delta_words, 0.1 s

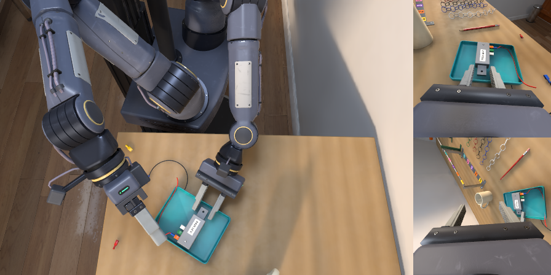R -109 559 59, 46 63 -62, -45 77 45, 79. L -21 783 124, -44 53 -73, -86 0 51, 36. Camera 1661, -2 92 38, 100 2 0

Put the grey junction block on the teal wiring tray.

R right 0 L right 5 up 23 away 9 open 9
